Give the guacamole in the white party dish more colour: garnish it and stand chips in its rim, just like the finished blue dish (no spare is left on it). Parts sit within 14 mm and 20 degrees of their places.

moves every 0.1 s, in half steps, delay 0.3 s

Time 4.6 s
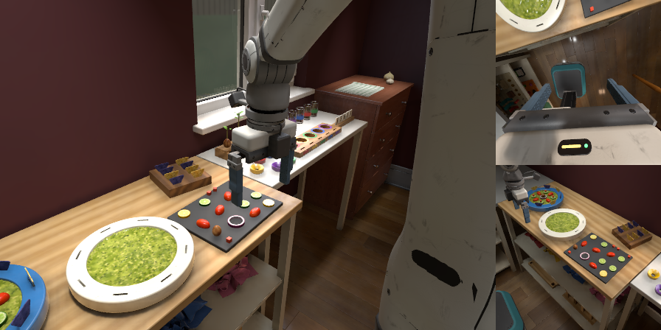C527 R510578376500600501575499566110e534475298

hold
B500500498
B500500492
B501500484
B502500472
R501500501 B502500461
B502500449
B502499439
R501500501 B503499430
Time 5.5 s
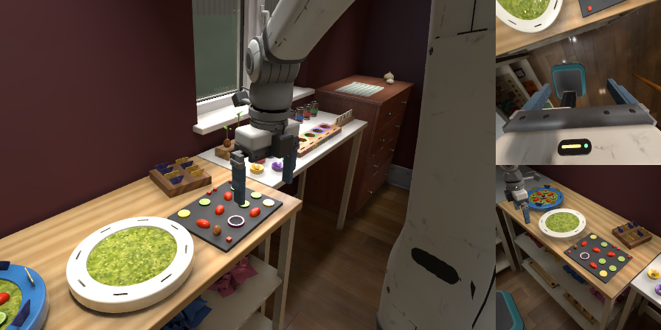C527 R512578377500600501576499565110e534475299

B503499421
B504498412
B504498405
R501500499 B504497398
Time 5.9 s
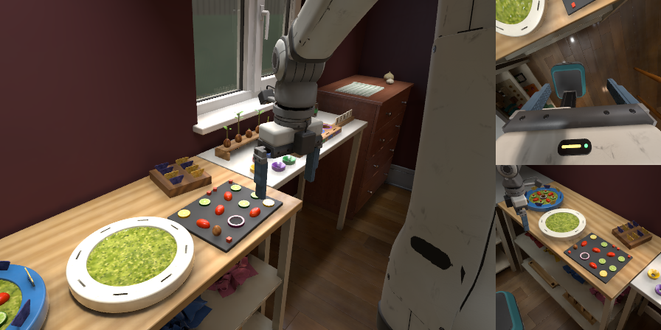C527 R526578382500600501584499554110e538475302

B504497392
R501500499500502500500 B504496386
B506493384
B506493384
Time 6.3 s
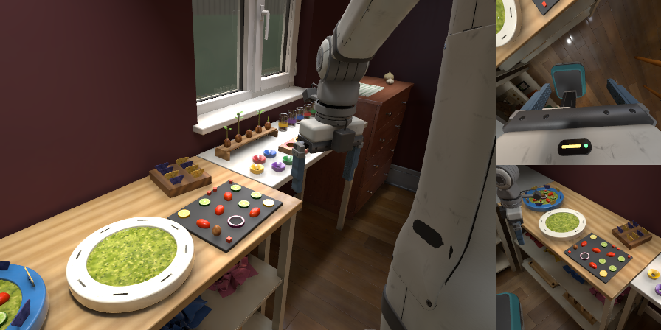C527 R547578386501600501593499537110e543475304

B503496386
B505492388
B507488396
B503493401
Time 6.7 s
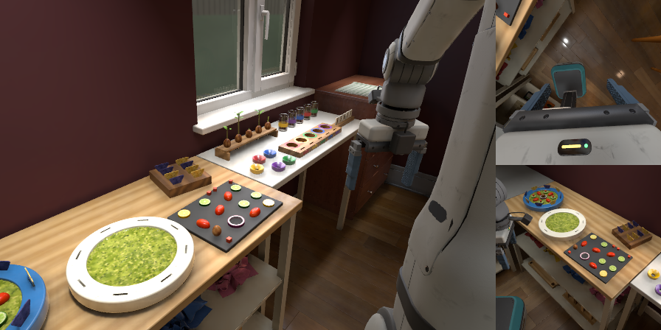C527 R575579384500600500599500510110e550475306

B503492399
B506485412
B503488417
R497500500 B501490420
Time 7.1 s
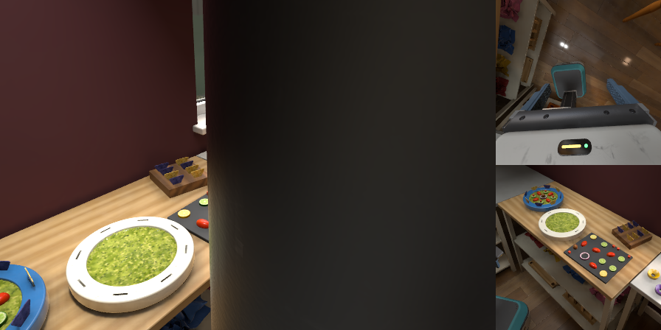C527 R601578373501600500599499483110e558475306

B502486426
B502484433
B499487437
B500484440
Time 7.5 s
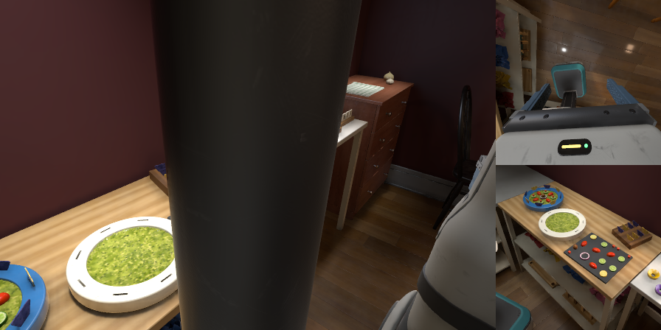C527 R619578363501600500593499465110e562475306

B501481454
B498483463
R492496500 B497483468
B497482476
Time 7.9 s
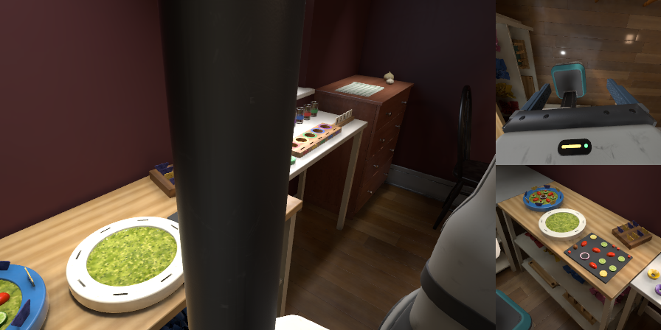C527 R635578351501600500586499448110e568475305

R506504503500498500500 B496481481
B498481486
B504481490
B511481496
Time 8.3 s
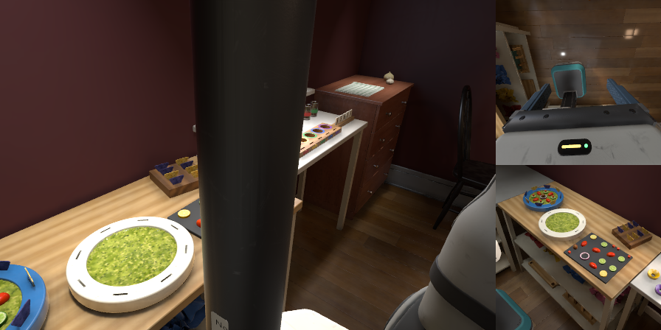C527 R639578347501600500583499444110e569475304

B518482508
B526483516
B532484521
R503502503 B537485523
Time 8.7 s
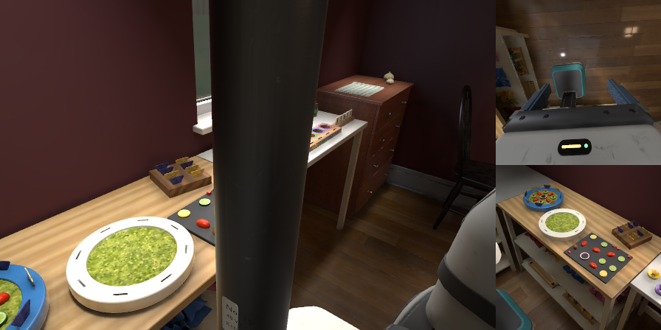C527 R644578345501600500580499440110e573475307

B542485525
B546486527
R500500503 B549487529
B552489532
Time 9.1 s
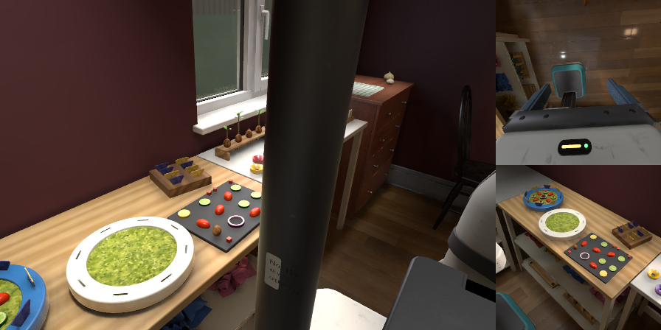C527 R653578356501600500580499440110e582475319

B554490534
B554491537
B554493538
B552494539
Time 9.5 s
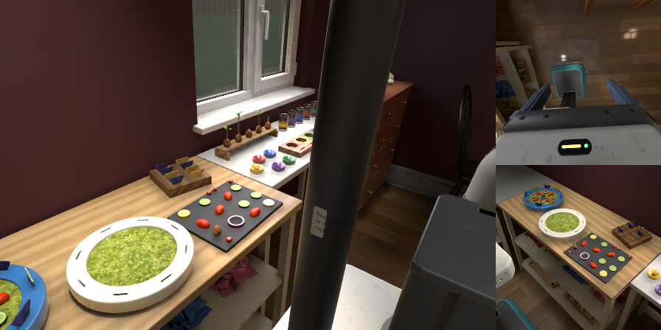C527 R665578373501600500580499440110e595475336

B550495538
B546497537
B542498536
B537498533
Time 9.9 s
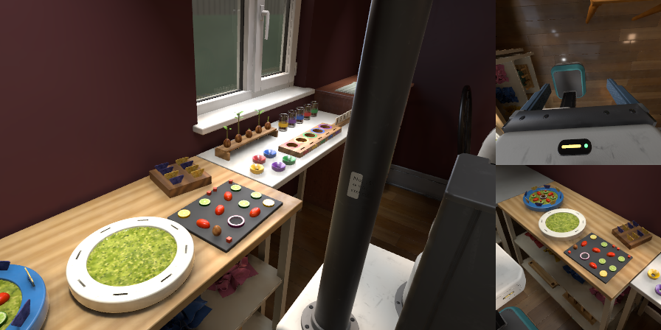C527 R677578392501600500581499442110e608475354

B531499529
B525500527
B519500524
B512501519
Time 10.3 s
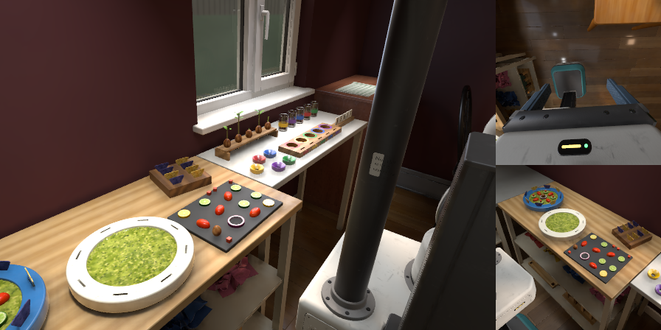C527 R686578409501600500583499444110e616475367

hold
B502502515
R499498496 B502502518
B504502525
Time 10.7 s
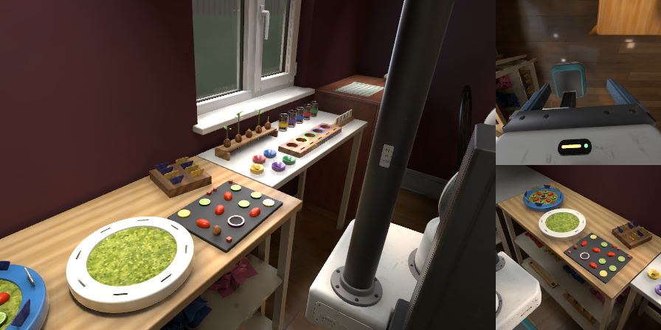C527 R688578417501600500584499446110e619475372

B506502533
R499500501 B508503543
B510503552
B512503562
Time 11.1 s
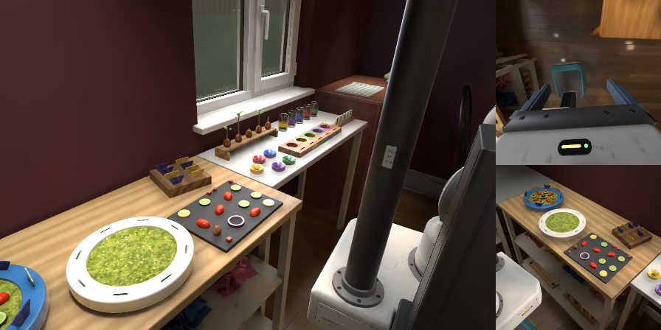C527 R686578421501600500586499449110e619475375

B514504570
B514504578
R499500501 B516505586
B517506589
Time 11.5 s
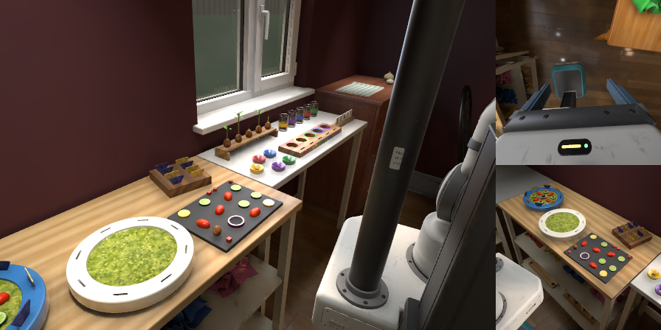C527 R680578434501600500591499459110e618475381

B519507593
B519506596
B521509597
B522511595
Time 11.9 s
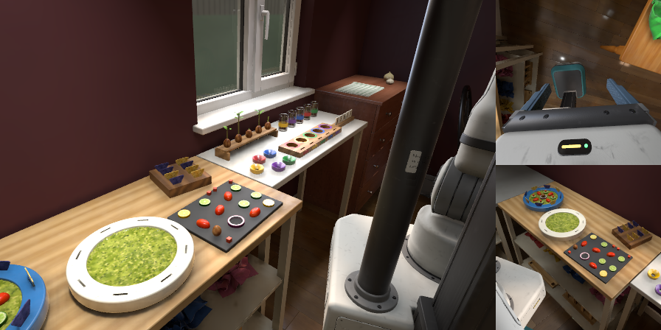C527 R667578452501600501597499475110e616475389

B520508597
B520510598
B525516589
B524513587
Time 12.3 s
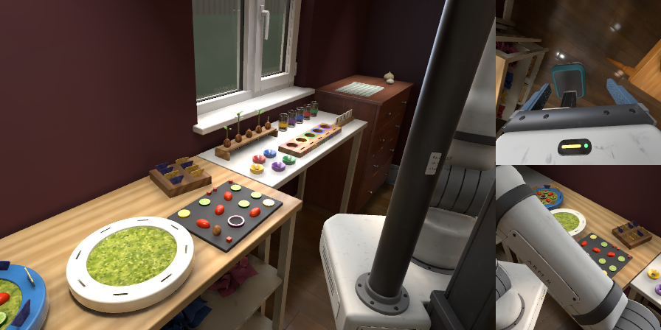C527 R640579477501600500600499503110e609475402

B522510585
B524515578
B522516579
B517512578
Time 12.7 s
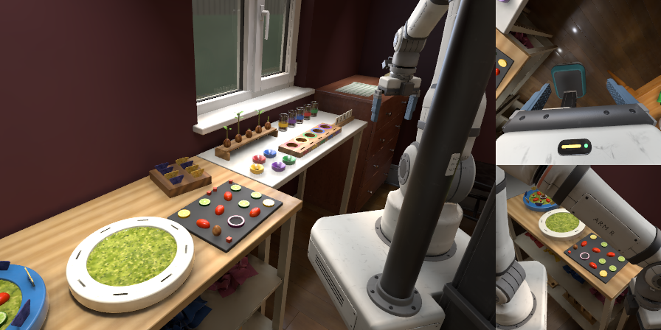C527 R610578492501600501595499531110e599475412

B519517574
B518520568
R486502500 B514516567
B511518564
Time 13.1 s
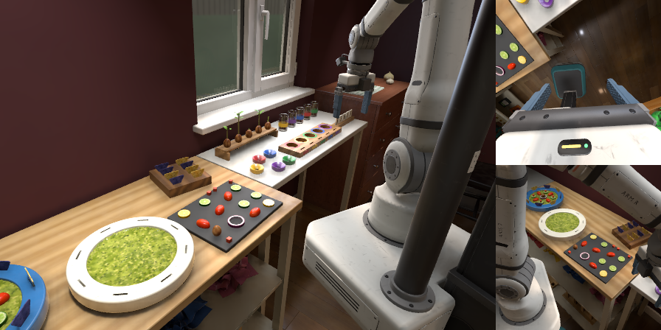C527 R585578499500600501587499550110e591475418

B512523550
B509522547
B507521543
R513498501 B507524533
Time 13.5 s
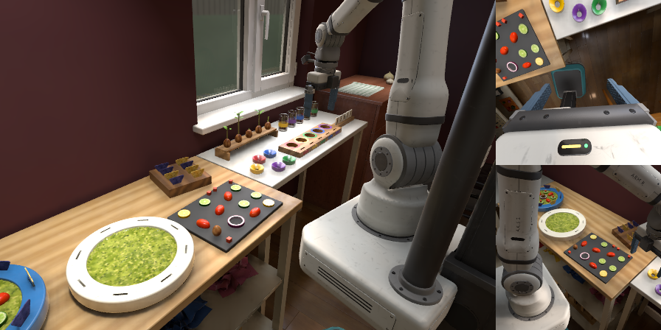C527 R556578501500600501574499567110e579475424

B505524526
B502524520
B500524516
B499525510
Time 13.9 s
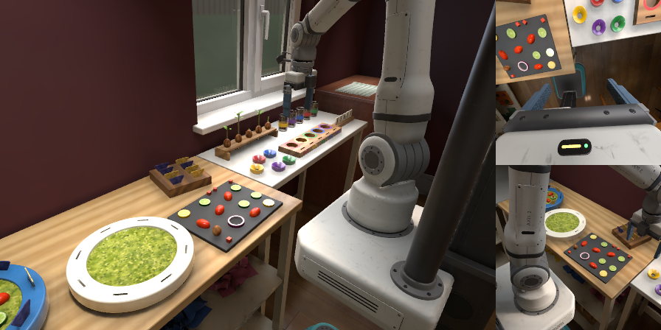C527 R540578500500600501566499575110e574475425

hold
hold
R503498500
hold
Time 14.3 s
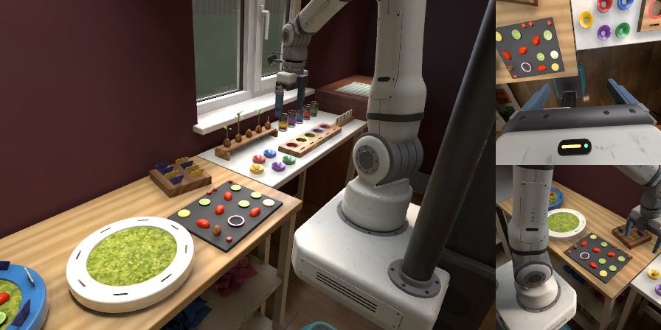C527 R536578499500600501563499577110e572475426

hold
hold
hold
hold
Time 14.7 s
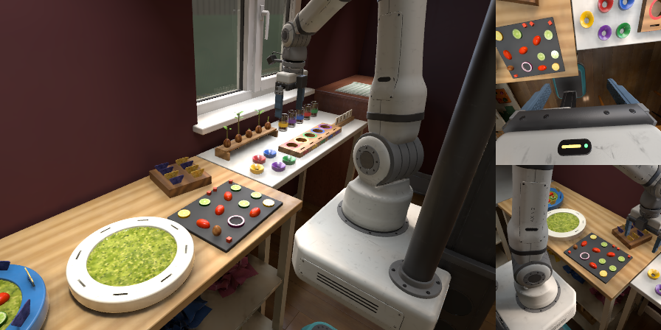C527 R536578499500600501563499578110e572475426

hold
R491508492500500500460 B500500500
R483516483500498500460
R469528472500498500460
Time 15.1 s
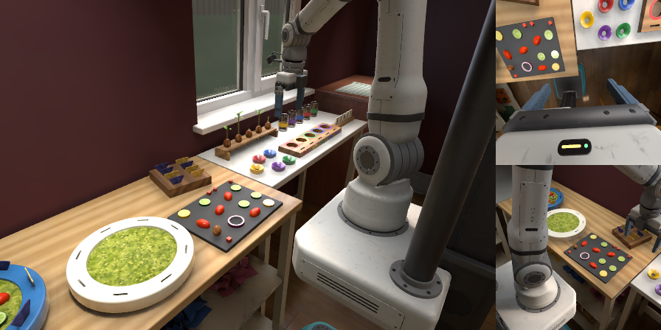C527 R536578499500600501563499578110e572475426

R460538461500496500460
R446550450500496500460
R436558440500496500460
R431564436500494500462
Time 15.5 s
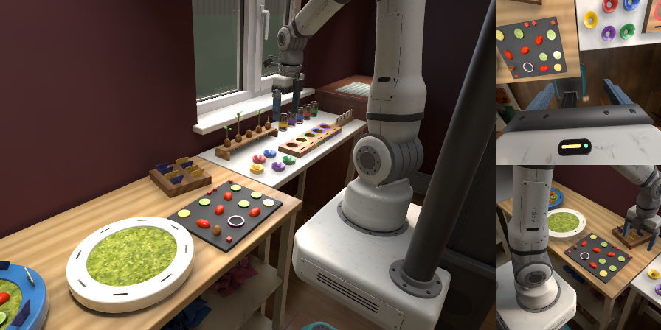C527 R532581496500600501562499578092e571475426

R431564436499494501500
R431564436499494501500
R430564437
R430564437500496500500
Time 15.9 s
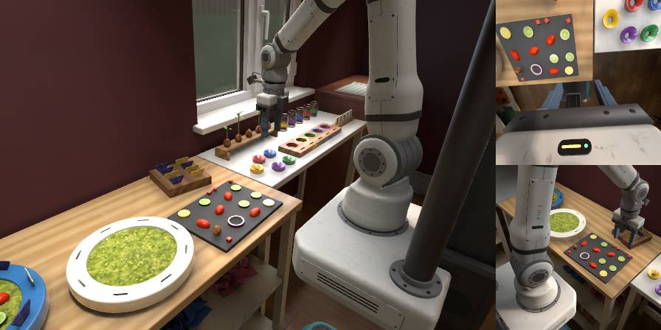C527 R519593484500600501559499580056e565476428

R430562437499494501500
R430562437499494501500
R430564437499494501500
R430564437500494500500
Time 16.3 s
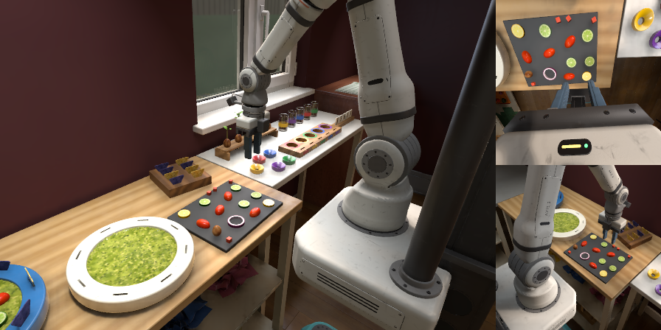C527 R505607471501600501557499582036e553479431

R430564437499494501500
R431566439499494501500
R434566441
R441560448500496500500
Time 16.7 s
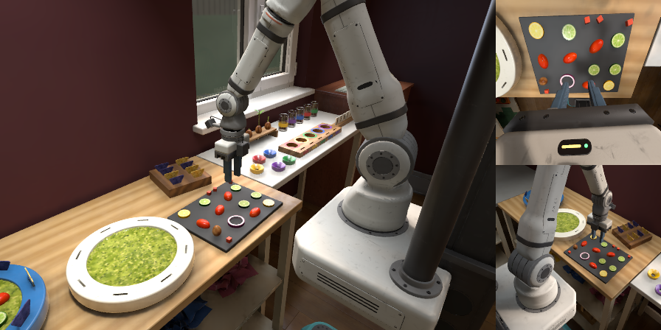C527 R488622456501600501553499585036e533488432

R454550458499496501500
R471538472
R484526485
R493514493
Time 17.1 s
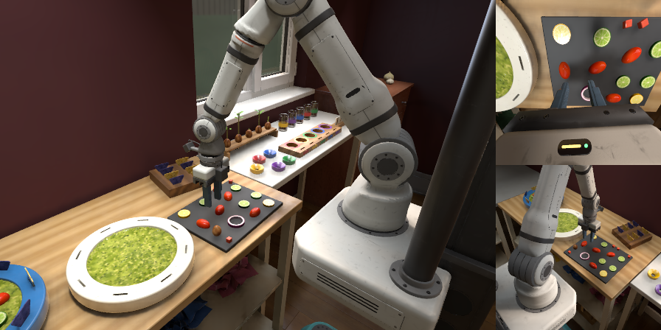C527 R475635444501600500550499587036e518497429

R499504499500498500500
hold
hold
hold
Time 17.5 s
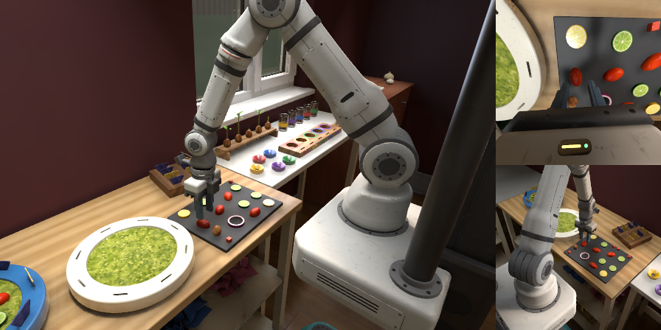C527 R472640441500600500549500587036e515500429

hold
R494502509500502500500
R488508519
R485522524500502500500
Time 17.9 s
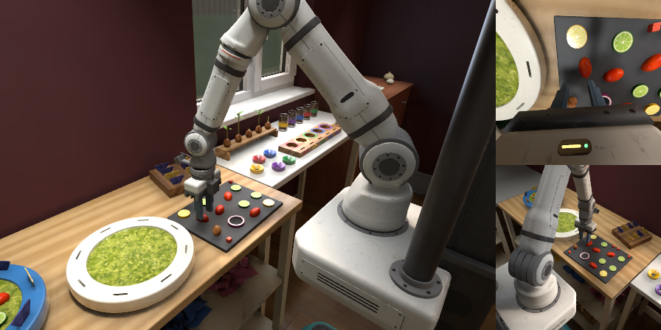C527 R472640441500600500548500588036e515500429

R485532524500502500500
R490534516
R497528506
R500518500
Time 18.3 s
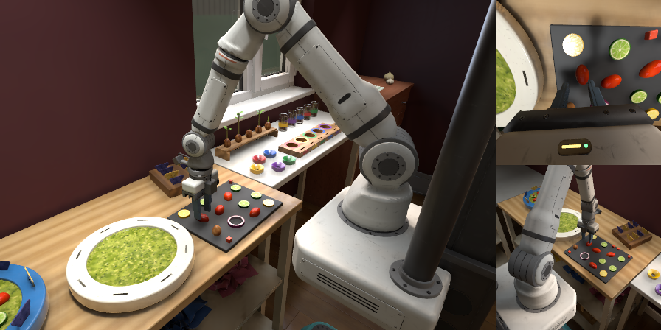C527 R470643445500600500550500587036e513502431

R500512500
hold
R500502500
hold
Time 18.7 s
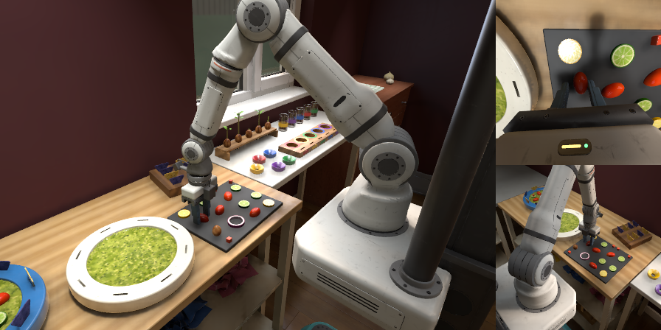C527 R469648446500600500550500587036e509507433

hold
R500482500
R500464500
R499456504
R497462509
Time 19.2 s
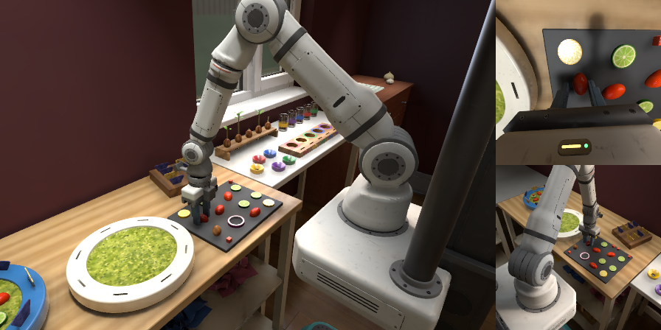C527 R469648447500600500550500587036e509507433

R496484510
R497506506
hold
hold
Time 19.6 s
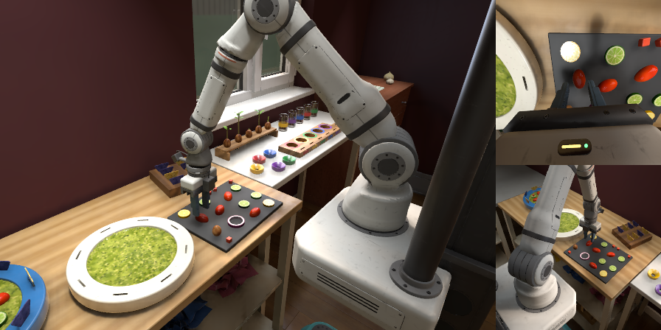C527 R468640448500600500550500587036e514502433

R501500499
hold
R500502500
R501510501500498500500
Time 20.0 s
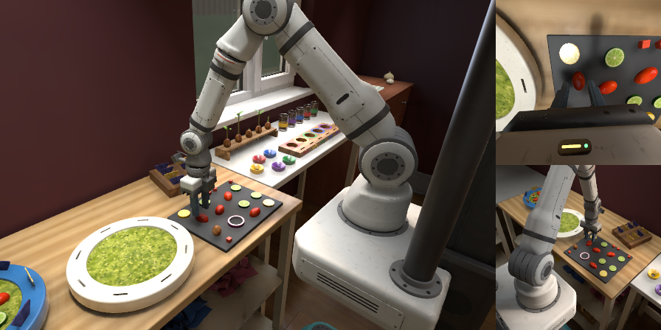C527 R468642448500600500550500587036e513503433

R503520500
R501526499
R501526499
R500518500
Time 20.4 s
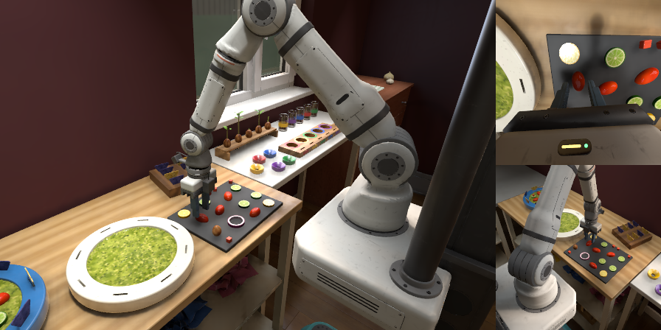C527 R469644448500600500549500587036e511504433

R500512500
hold
hold
hold
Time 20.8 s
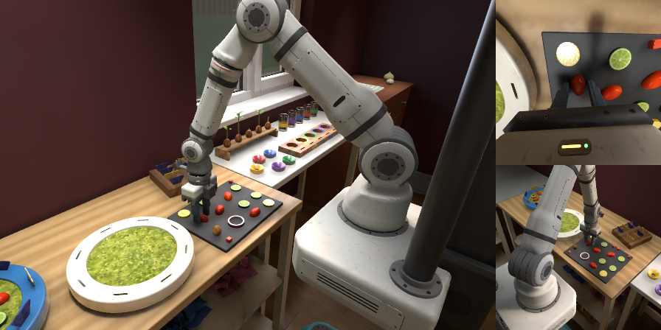C527 R469648448500600500549500587036e509507434

R500500500500500500490
hold
hold
hold
R501494499
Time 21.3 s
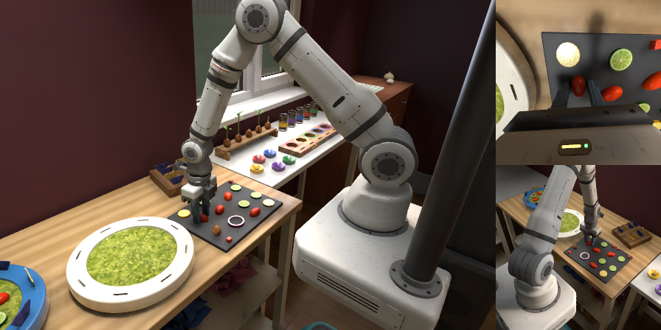C527 R468648448500600500549500587031e509507434

R500482497500502500500
R497470489
R488460475500504500500
R478458451500504500500
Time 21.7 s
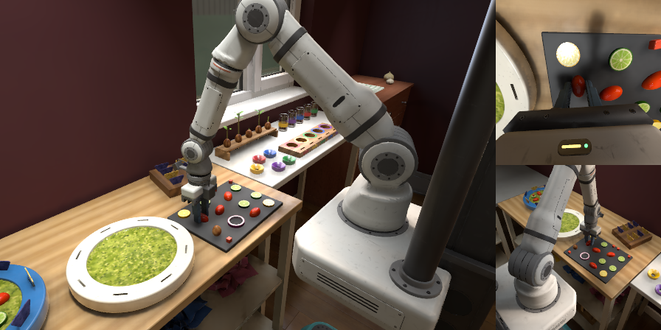C527 R469648448500600500549500587027e509507434

R468460424500506500500
R462468407500506500500
R458476400500506500500
R456482399500508500500
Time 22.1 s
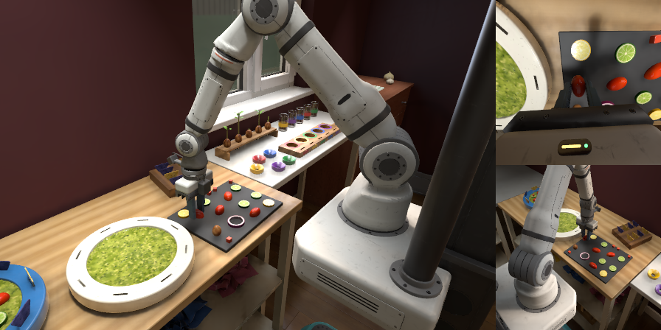C527 R464639438500600500552500585027e512501426

R456486399500508500500
R456490399500506500500
R459492399500506500500
R461494406499506501500
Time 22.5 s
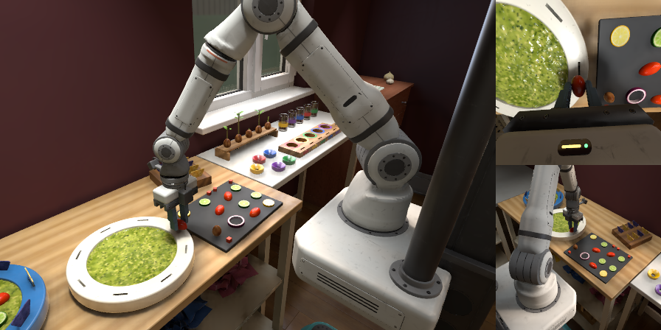C527 R455634417500600501557500582027e511501414

R466498420499506501500
R475504442
R484508462499502499500
R490508479
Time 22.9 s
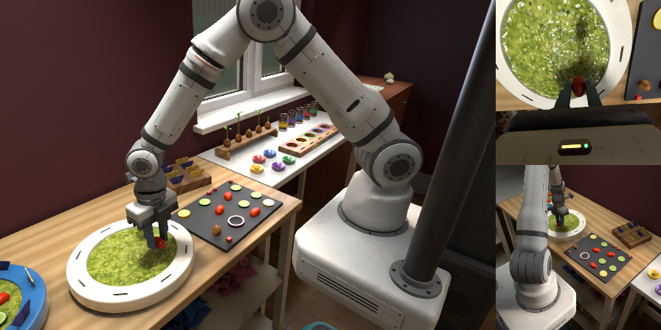C527 R447633398500600501560500580027e508504403

R497504492499502501500
hold
hold
hold
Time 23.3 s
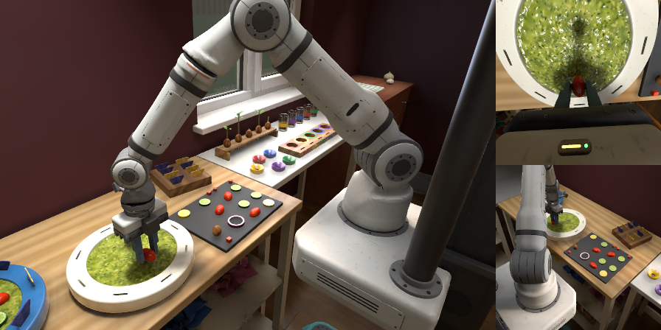C527 R445635392500600500561500579027e506507400

R501512499
R503522497
R503528497
R500526497
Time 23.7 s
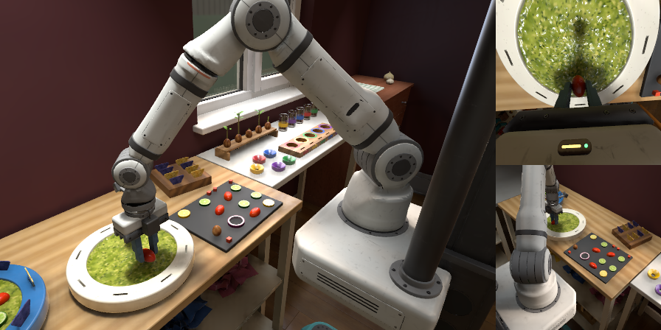C527 R445635392500600500562500579027e506506400

R501520499
R500512500
R500506500
hold
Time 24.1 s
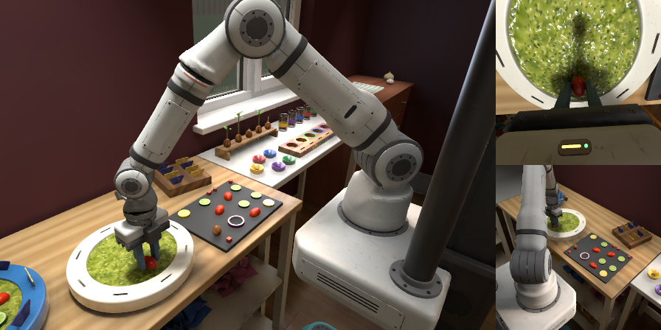C527 R445641391500600500562500579027e503510399

R500500500
hold
R500498500500500500509
hold
R500500500
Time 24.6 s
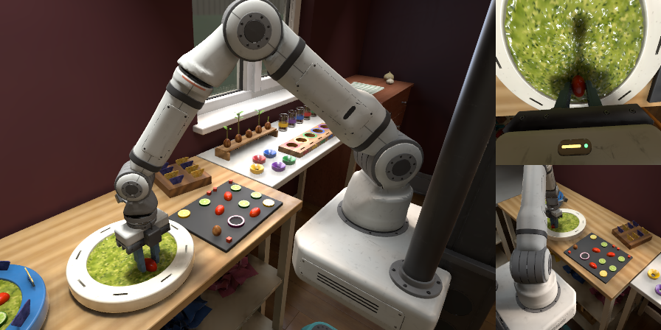C527 R445642391500600500562500579027e503510399

hold
R500498500
R500482500
R503466503500502500500
R512464520500510500500
